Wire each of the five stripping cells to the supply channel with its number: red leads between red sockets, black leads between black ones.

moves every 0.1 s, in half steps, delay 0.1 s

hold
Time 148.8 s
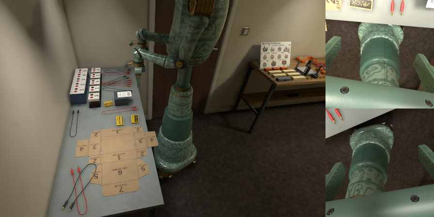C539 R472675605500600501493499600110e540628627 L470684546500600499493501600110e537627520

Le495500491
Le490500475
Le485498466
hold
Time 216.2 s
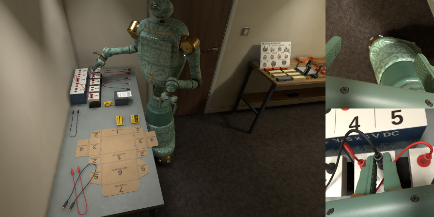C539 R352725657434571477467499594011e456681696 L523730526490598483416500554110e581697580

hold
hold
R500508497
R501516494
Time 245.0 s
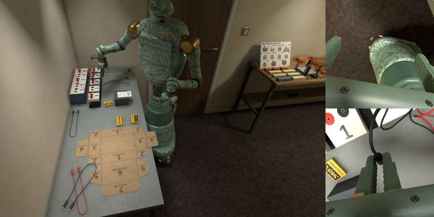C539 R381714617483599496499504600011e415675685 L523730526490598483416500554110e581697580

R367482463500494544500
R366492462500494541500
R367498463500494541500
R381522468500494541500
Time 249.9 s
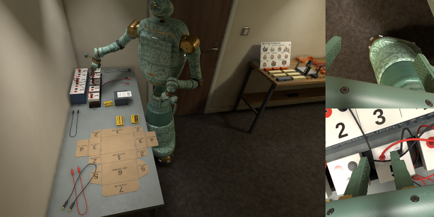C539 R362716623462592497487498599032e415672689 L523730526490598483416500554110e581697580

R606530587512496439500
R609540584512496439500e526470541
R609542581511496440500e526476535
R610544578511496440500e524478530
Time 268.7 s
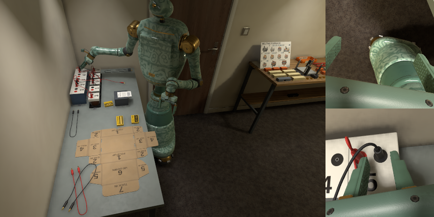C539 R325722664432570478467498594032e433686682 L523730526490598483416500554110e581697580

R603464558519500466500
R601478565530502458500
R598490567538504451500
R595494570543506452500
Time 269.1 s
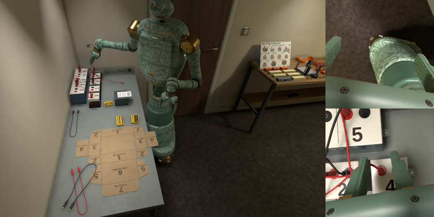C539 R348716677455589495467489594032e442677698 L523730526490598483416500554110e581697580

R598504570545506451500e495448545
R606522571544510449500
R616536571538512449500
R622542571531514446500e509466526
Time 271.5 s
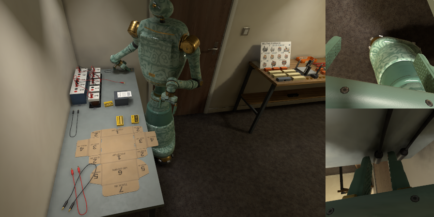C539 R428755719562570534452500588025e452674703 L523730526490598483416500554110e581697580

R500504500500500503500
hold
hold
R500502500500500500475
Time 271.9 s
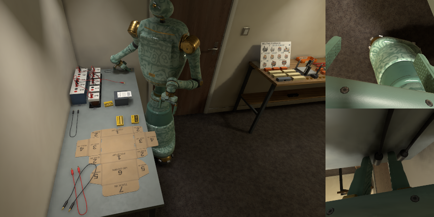C539 R428755719562571534452500588025e452674703 L523730526490598483416500554110e581697580

hold
R502502499497500500500
hold
hold
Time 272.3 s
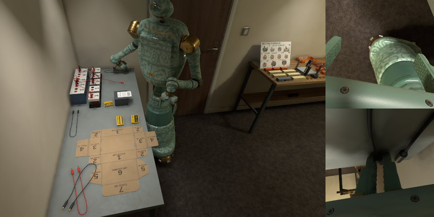C539 R428755719562571534451500587011e452674703 L523730526490598483416500554110e581697580

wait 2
R492470496498500504500
R480440491494502512500e523468525
R448434478485504530500e531466526
R420444465477506547500e534476516
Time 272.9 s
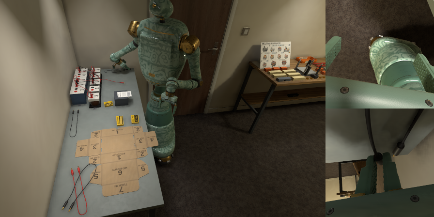C539 R425750719559574533452499587011e455671705 L523730526490598483416500554110e581697580

R404452457474506557500e535490505
R399452458474506560500e537502495
R401454457474506560500e536514487
R401452457474506560500e532522479
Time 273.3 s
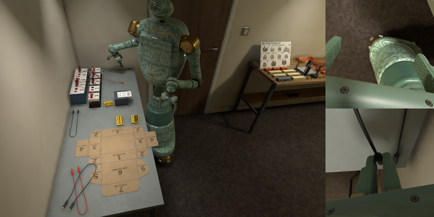C539 R407739710528595517456497590011e462668707 L523730526490598483416500554110e581697580

R399452455472506561500e527530473
R399450455472506561500e521536465
R398446457472506561500e514542460
R394444455472506561500e502546455
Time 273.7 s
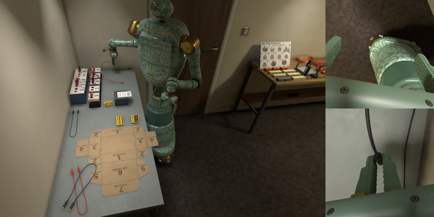C539 R387729701487599497460497592011e467674702 L523730526490598483416500554110e581697580

R384450449474506557500e480552450
R376462446478506552500e457554444
R372488444482506545500e441554437
R382510446485504538500e439548434
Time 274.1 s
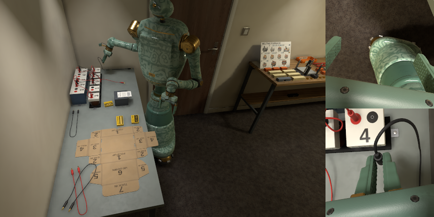C539 R364720691449584481465499593011e463684692 L523730526490598483416500554110e581697580

R420530462490502526500
R461538480494502515500
R489528493
hold
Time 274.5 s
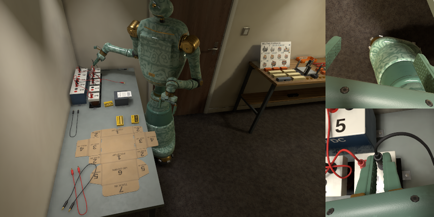C539 R346725683434571476466500594011e454691681 L523730526490598483416500554110e581697580

hold
hold
R498506501
R500514503
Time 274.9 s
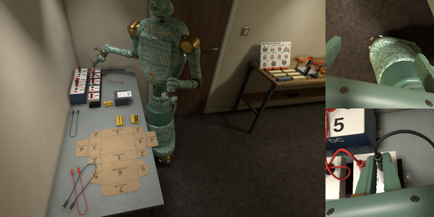C539 R346727683433571476466500594011e454691680 L523730526490598483416500554110e581697580

R500514503
R501512502
R500510500
R500510500
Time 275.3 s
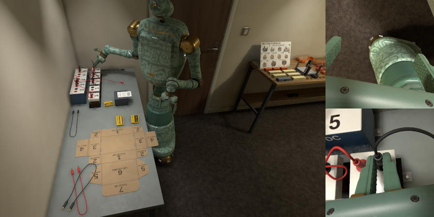C539 R346729684433571476466500594011e453692680 L523730526490598483416500554110e581697580

R500506500
hold
hold
R500516500
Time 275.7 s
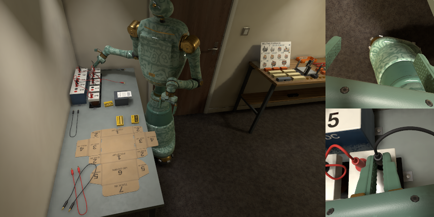C539 R346730683433570476466500594011e453692680 L523730526490598483416500554110e581697580

R500528500
R500532500
R497530500
R497526500
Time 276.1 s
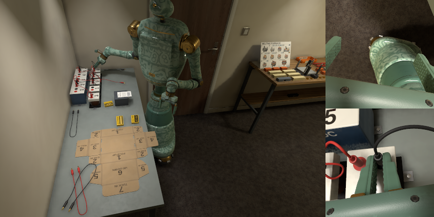C539 R346733683432570476466500594011e453692679 L523730526490598483416500554110e581697580

R498524501
R498516501
R500508500
R500502500
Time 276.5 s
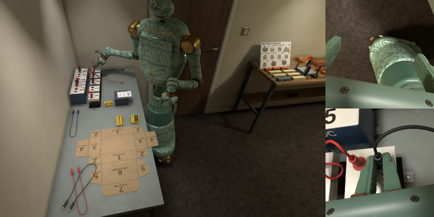C539 R346733683432569476466500594011e453692679 L523730526490598484416500554110e582697580

R500498500
hold
hold
hold
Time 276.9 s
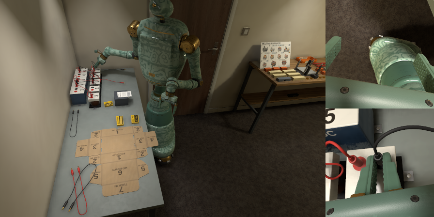C539 R346733683433570476466500594011e453692679 L523730526490598483416500554110e581697580

hold
R500498500500500500521
Re498504494
R500500500
hold
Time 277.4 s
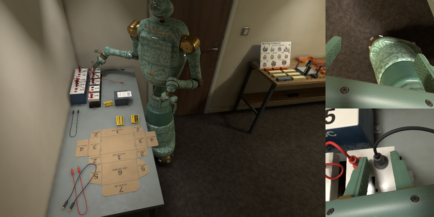C539 R346733683433570476466500594032e453692679 L523730526490598483416500554110e581697580

R513490507
R537470514
R556454524504500492500
R565450535512496477500
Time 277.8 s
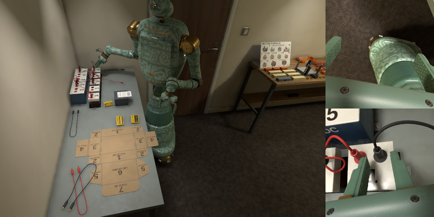C539 R351729685434571476467500594032e456692680 L523730526490598483416500554110e581697580

R557460542519492464500
R541474541525490451500e469442579
R538494541527490445500
R548512543530490442500
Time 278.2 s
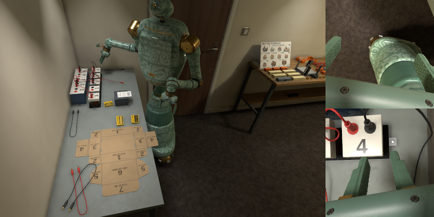C539 R362722693457589486461496592032e459683693 L523730526490598483416500554110e581697580

R562524548532490444500
R570530551530490445500
R573532552529490443500e460458530
R572532550529490443500
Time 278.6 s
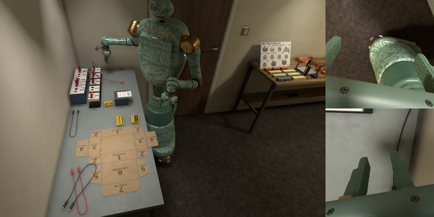C539 R375728703496600505453494588032e450671705 L523730526490598483416500554110e581697580

R570530551530490445500
R570528551532490444500
R573534552530490445500
R574550553528492446500e455510480
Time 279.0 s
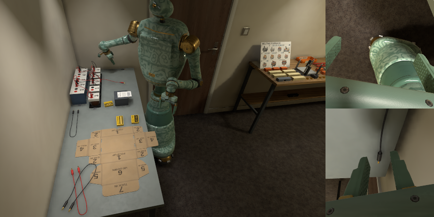C539 R389734714534590527445496583032e441664708 L523730526490598483416500554110e581697580

R567554548525492454500e465528469
R548546533516494469500
R526530520509496482500
hold
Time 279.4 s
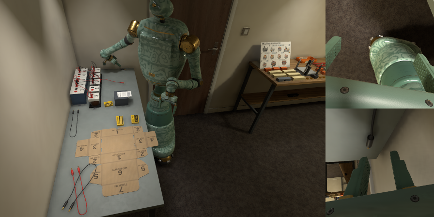C539 R402744723556572541441500581032e433667704 L523730526490598483416500554110e581697580

hold
hold
hold
R516516500498498501495
R531532500500496503500
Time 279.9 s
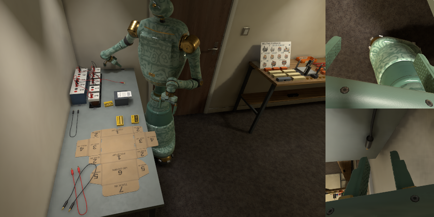C539 R402745723557570542440500580032e432668702 L523730526490598483416500554110e581697580

R534544501501496502500
R524544501
R511534501
R503520500
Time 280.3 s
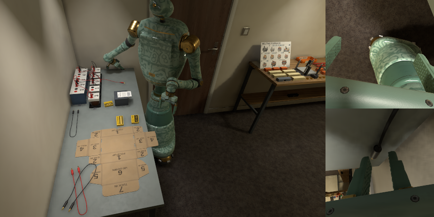C539 R408753723556571544439500579027e436672701 L523730526490598483416500554110e581697580

R502508499
hold
hold
R502504499498500501473
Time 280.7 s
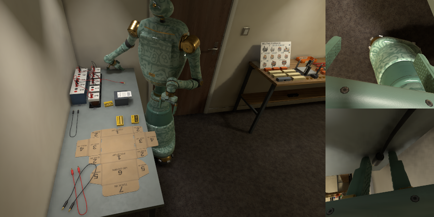C539 R408755724556570544438499579027e435673700 L523730526490598483416500554110e581697580

hold
hold
hold
hold
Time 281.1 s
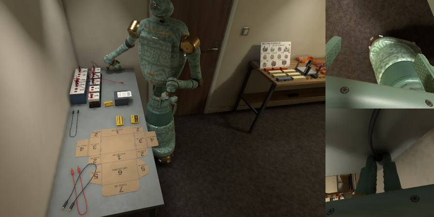C539 R408755724555571544438499579011e436673700 L523730526490598483416500554110e581697580

hold
R496472495498502504500
R487442484495504509500
R463424463488506523500
R437424438482510535500e524466532
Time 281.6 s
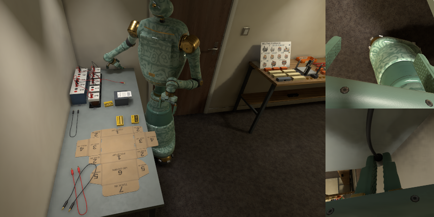C539 R407750722553573543439498579011e438669704 L523730526490598483416500554110e581697580

R420424423478512546500e523476522
R415426420476514550500e523484515
R415428420473514550500e519492508
R412428417475514551500e516504500
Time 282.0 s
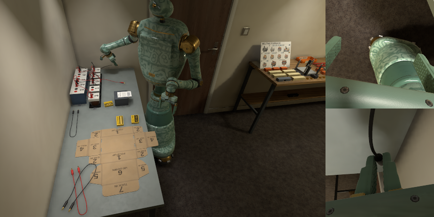C539 R392734708530591527447492584011e443664709 L523730526490598483416500554110e581697580

R409424417475514551500e511514494
R410424418475514551500e507522487
R410426418475512551500e499528480
R409430417475512549500e489534473
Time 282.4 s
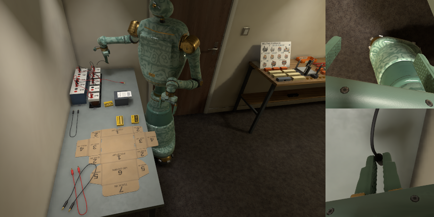C539 R374719691497600508458491590011e445666708 L523730526490598483416500554110e581697580

R408448412478510543500e471540464
R404468407482508538500e457544453
R402484404484508534500
R399490401485508533500
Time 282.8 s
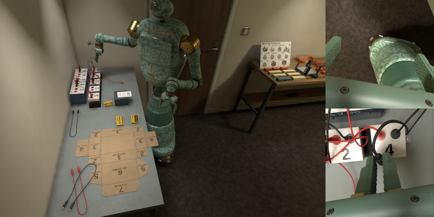C539 R355708673466594495468494594011e439673701 L523730526490598483416500554110e581697580

R402492404487508531500
R406496406487506531500
R415520414484508534500
R430544426482508535500
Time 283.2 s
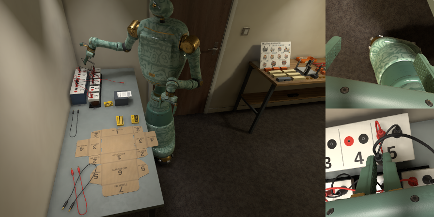C539 R334707653446583488474497597011e427680688 L523730526490598483416500554110e581697580

R461556455487506526500
R485550481494502515500
R500532497
R503514500
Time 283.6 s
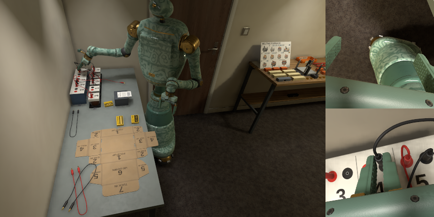C539 R324716643431571484478502598011e428687678 L523730526490598483416500554110e581697580

hold
R500500500
R500500500
R500508500
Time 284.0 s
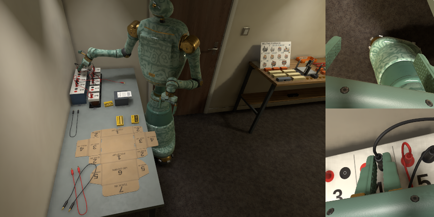C539 R324718642431570483478502598011e429688678 L523730526490598483416500554110e581697580

R498516501
R498516501
R500512500
R501510502
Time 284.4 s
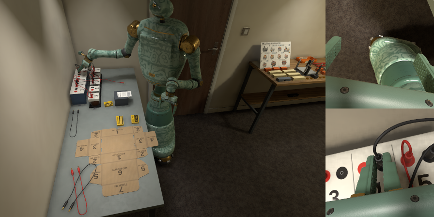C539 R324721643431571483478502598011e429688678 L523730526490598483416500554110e581697580

R501510502
hold
R500504500
R500504500
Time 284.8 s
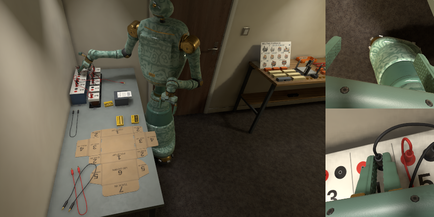C539 R324722643431570483478502598011e430688677 L523730526490598483416500554110e581697580

hold
R500506500
R500516500
R500528500
R500532500
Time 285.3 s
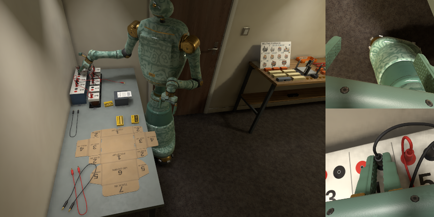C539 R324724643431570483478502598011e430688677 L523730526490598483416500554110e581697580

R500536500
R498530501
hold
R501518502
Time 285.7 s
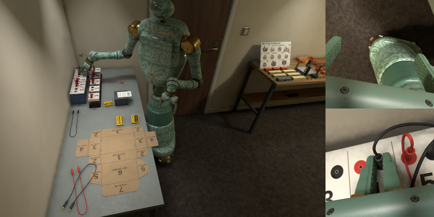C539 R324725643429568483478501598011e430689677 L524730526490598483416500554110e581697580

R501510502
R501504502
R501500502
hold
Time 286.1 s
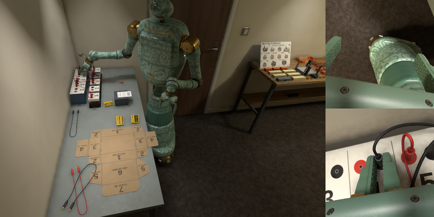C539 R324725643430570483478502598011e430689677 L523730526490598483416500554110e581697580

hold
R500500500500500500521
hold
hold
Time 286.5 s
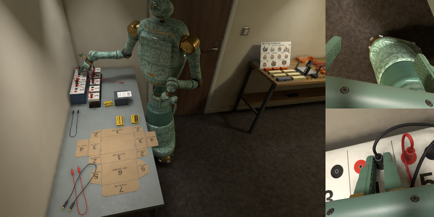C539 R324725643431570483478502598028e430689677 L523730526490598483416500554110e581697580

R500500500
R504496502
R523480507
R548464512500500497500
R578456517501502486500
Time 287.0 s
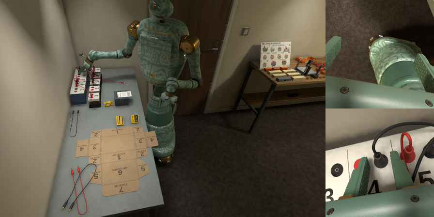C539 R326724643431570483478502598032e432689678 L523730526490598483416500554110e581697580

R595458518503504475500
R595470518504504458500
R591486517506506447500
R587494515506506441500
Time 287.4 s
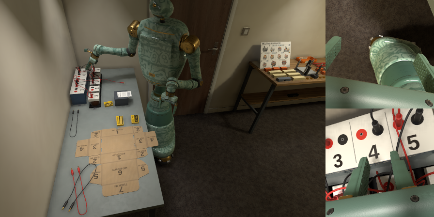C539 R344716647443581486481504598032e438687685 L523730526490598483416500554110e581697580

R589494515507506438500
R592498515507506438500
R595508516508508440500
R598526519507508438500
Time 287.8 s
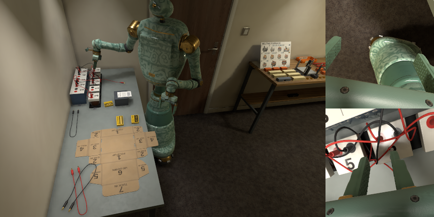C539 R362715650481598491488506599032e432680692 L523730526490598483416500554110e581697580

R600542519505508439500
R602550518505508439500e486466524
R602550518505506439500e486474514
R600550519507506438500e485482507
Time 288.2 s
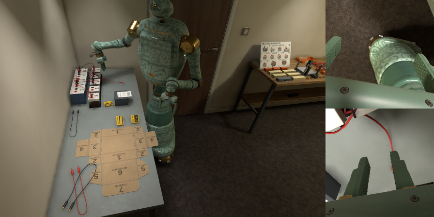C539 R383723653522597495496506600032e428670699 L523730526490598483416500554110e581697580

R599552518506508441500
R592566515505506449500
R581578514504506458500e508534475
R559568509502504470500e513540471
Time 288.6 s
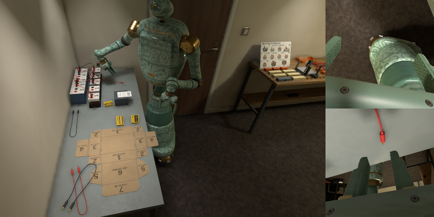C539 R403735656559581497502502600032e426669699 L523730526490598483416500554110e581697580

R537546504502502483500
R517524502
R506508501
R500500500500500500500
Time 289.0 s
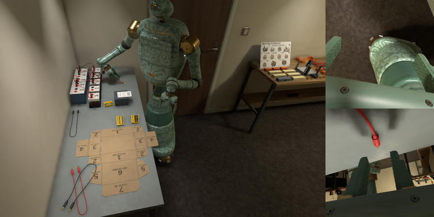C539 R412746658571571497505500600032e428675695 L523730526490598483416500554110e581697580

hold
hold
R513514497498504501490
R526530494498508501500
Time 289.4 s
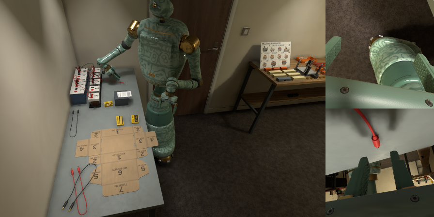C539 R412746658571570497505500600032e428675695 L523730526490598483416500554110e581697580

R531540493500510500500
R522540495500508500500e530528480
R510532497
R503520497
